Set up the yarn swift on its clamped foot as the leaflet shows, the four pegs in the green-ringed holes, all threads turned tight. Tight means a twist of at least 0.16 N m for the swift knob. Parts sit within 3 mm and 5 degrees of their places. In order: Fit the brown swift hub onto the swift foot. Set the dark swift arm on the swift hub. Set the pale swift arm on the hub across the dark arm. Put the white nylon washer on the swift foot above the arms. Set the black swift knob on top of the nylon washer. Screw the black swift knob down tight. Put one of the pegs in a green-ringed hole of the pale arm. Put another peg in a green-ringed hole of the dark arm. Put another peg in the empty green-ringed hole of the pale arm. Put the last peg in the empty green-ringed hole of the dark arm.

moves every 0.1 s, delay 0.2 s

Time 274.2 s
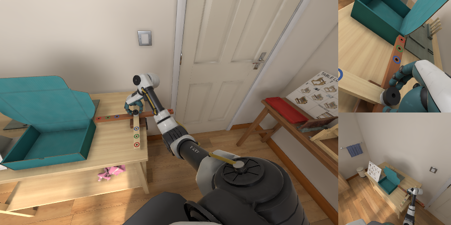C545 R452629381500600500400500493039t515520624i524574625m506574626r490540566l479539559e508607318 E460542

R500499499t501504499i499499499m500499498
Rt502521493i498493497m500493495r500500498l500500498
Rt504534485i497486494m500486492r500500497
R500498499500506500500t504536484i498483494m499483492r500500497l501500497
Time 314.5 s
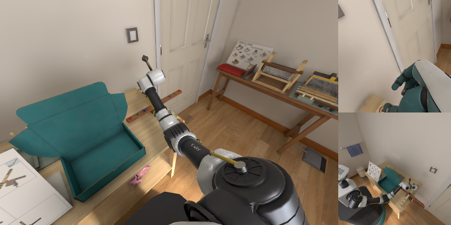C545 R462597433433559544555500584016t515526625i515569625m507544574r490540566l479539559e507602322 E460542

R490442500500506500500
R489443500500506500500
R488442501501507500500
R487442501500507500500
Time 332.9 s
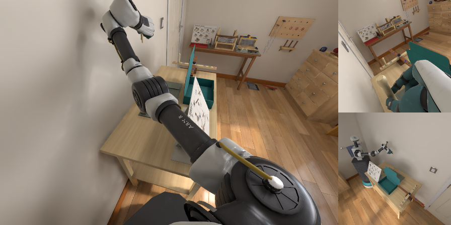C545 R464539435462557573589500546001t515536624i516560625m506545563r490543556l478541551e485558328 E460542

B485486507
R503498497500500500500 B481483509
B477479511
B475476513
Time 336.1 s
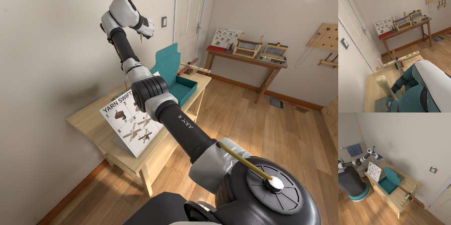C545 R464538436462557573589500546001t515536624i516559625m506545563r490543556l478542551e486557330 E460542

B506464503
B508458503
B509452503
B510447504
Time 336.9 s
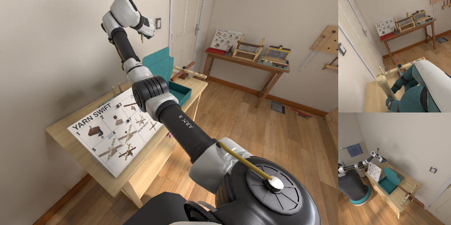C545 R464539436462558573589500546001t515536624i516559625m506545563r490543556l478542551e487557331 E460542

B512435505
B512437504
B512437505
B511440505
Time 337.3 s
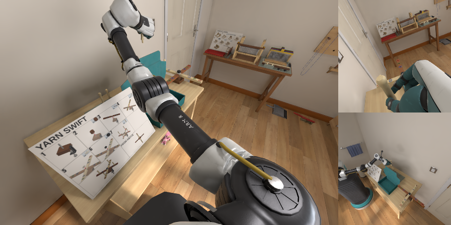C545 R464539436462558573589501546001t515536624i516559625m506545563r490543556l478542551e484557328 E460542

B510444504
B509448503
B508454503
B508459503
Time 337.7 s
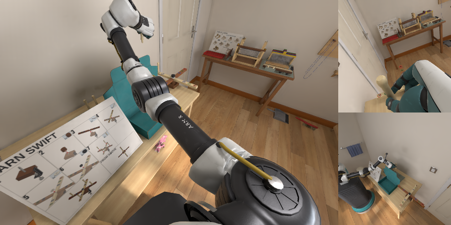C545 R464539435462558573589500546001t515536624i516559625m506545563r490543556l478542551e486558329 E460542

B507466503
B505473502
B503481501
B502489501
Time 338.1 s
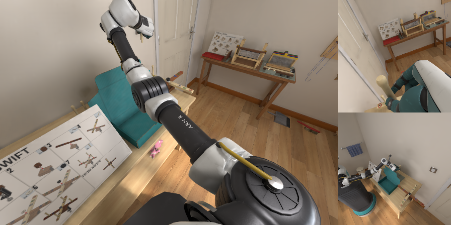C545 R463539435462558572589500546001t515536624i516559625m506545563r490543556l478542551e484558328 E460542

hold
hold
hold
hold
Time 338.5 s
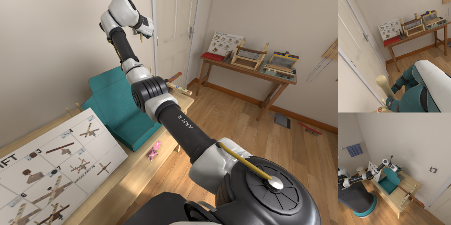C545 R463539435462558573589500546001t515536624i516559625m506545563r490543556l478542551e483558327 E460542

hold
R511511501500496500500
R519523502500491500500
R526537503500487500500
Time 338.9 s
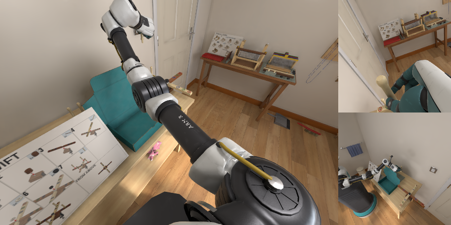C545 R464539436462558572589500546001t515536624i516559625m506545563r490543556l478542551e485560328 E460542

R529542503501485500500
R527548502501484500500
R523549500501484500500
R519551499501484500500
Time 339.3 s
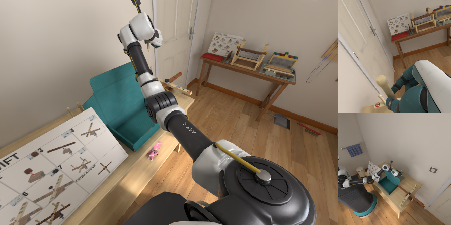C545 R474555437450557565579500561001t515536624i516559625m506545563r490543556l478542551e499581330 E460542

R516551498501484500500
R514552499500484501500
R512553499500484501500
R511554500501484501500
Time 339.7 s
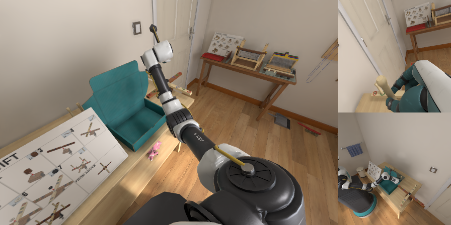C545 R481576437436557553563499577001t515536624i516559625m506545563r490543556l478542551e517597328 E460542

R510554500501483500500
R509554502500483500500
R507553503500483500500
R506547503500485501500
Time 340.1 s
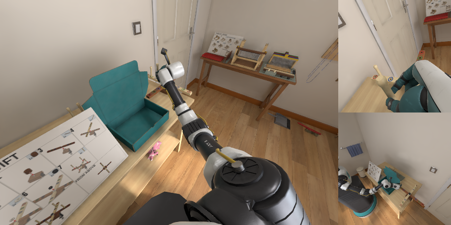C545 R484599437426556537544499590001t515536624i516559625m506545563r490543556l478542551e532604324 E460542

R505538503501488501500
R503521501501493500500
R501507499
hold
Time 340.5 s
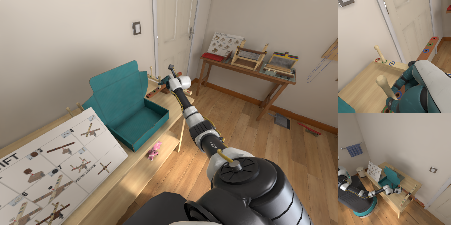C545 R486617438419555522526499597001t515536624i516559625m506545563r490543556l478542551e535603324 E460542

hold
hold
R492498500
R485498501
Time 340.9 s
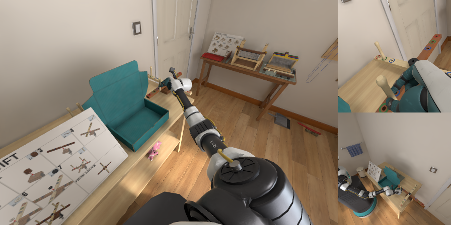C545 R487618438419555521525499597001t515536624i516559625m506545563r490543556l478542551e535603325 E460542

R477498502
R476499502
R479502502
R487505501
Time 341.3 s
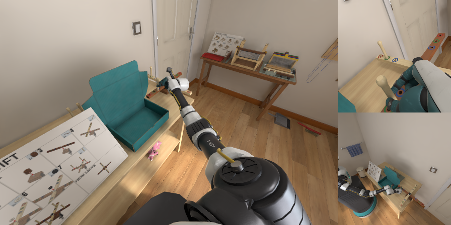C545 R480619439419555521524499597001t515536624i516559625m506545563r490543556l478542551e528602326 E460542

R494508500
R498508498
R500508498
R499507498
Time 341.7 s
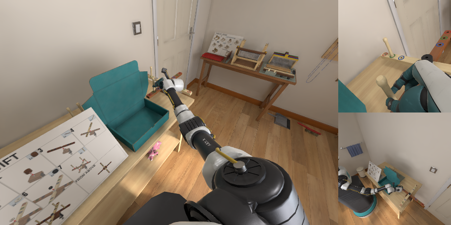C545 R475622440419555521524499597001t515536624i516559625m506545563r490543556l478542551e524601326 E460542

R498505499500501499500
R498503499500502499500
hold
hold
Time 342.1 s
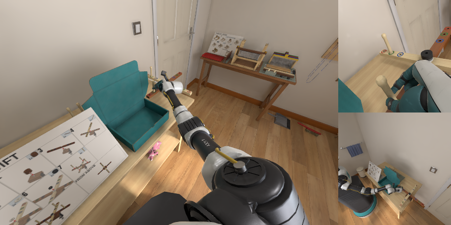C545 R475625440420556521525499597001t515536624i516559625m506545563r490543556l478542551e522601326 E460542

R500498498
hold
hold
Rt500506499i501493498
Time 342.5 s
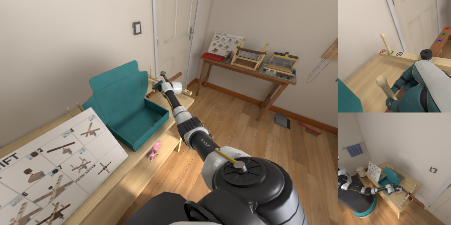C545 R475626441420556522526499597001t515536624i516559625m506545563r490543556l478542551e522601326 E460542

Rt501500500i500499500
Rt500498500i500502500
Rt500496500i500504500
Rt500492500i500508500m500500502r500499502l500499501
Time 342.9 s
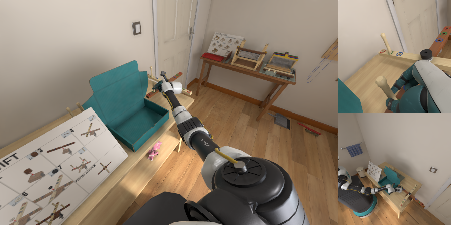C545 R475626441420556522526499597003t515535625i516560625m506545563r490543556l478542551e522601326 E460542

Ri499506500m500499505r500496504l501498505
Rm500499504r500499505l500499503
Rm500499507r500499503l501499505
R505496497r500501504l501499504
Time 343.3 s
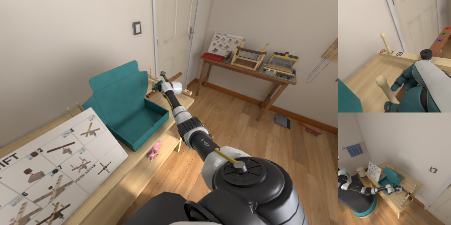C545 R475626441420556522526499597014t515527624i515567625m506544566r490541559l478540554e522601326 E460542

R514494494m500500505
R523486492500502501500t500499500r500500503l500500502
R527473491501506501500m500501502r500500502l500500501
R523460491500511500500
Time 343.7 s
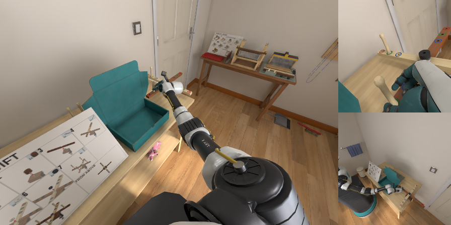C545 R479625440420556523527499596014t515526624i515568625m506543573r490541563l479539558e528604324 E460542

R514451492500515500500r500499501
R507445494500518500500r500499501
R505443495500519500500
R505442495500519500500
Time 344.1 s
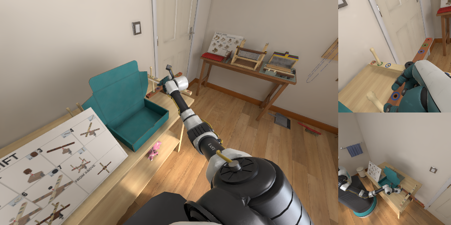C545 R487609437425556536542499591015t515526624i515568625m506544574r490541565l478539559e532606322 E460542

R506443495500519500500
R505441495500519500500
R505441496500519500500
R504442496500519499500
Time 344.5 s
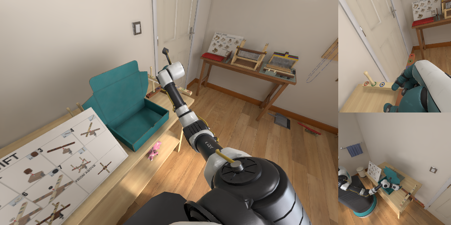C545 R490587437437556554565499576015t515526624i515568625m506544574r490540566l478539559e524602326 E460542

R505442496499519499500
R505442495499519500500
R505442495500519500500
R504442495500519500500
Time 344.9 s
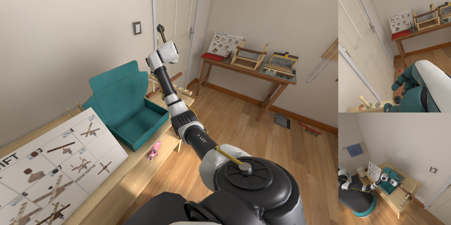C545 R493564436454556568582499557015t515526624i515568625m506544574r490540566l478539559e510589331 E460542

R504442496500520500500
R504446496500518499500
R504453496500515499500
R504467497500511500500
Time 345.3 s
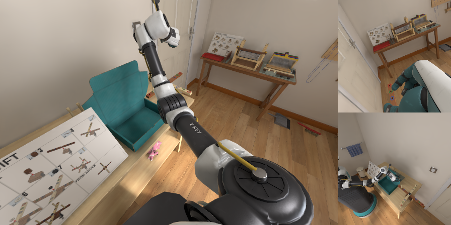C545 R496542435473556578594499533015t515526624i515568625m506544574r490540566l478539559e498569334 E460542

R502483497
hold
hold
hold
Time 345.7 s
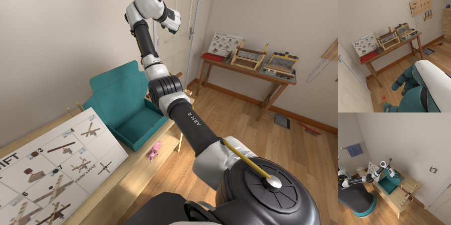C545 R498531435483557581598499521015t515526624i515568625m506544574r490540566l478539559e495559334 E460542

hold
B499504499
B498510498
B497518496
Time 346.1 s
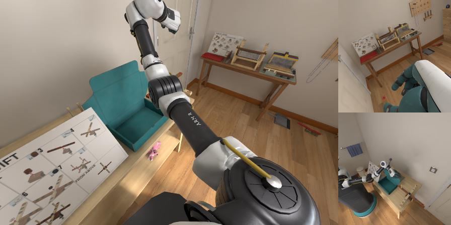C545 R497532435483557581598499521015t515526624i515568625m506544574r490540566l478539559e495559333 E460542

B496526495
R497496496 B495533494
B493539493
B492545491
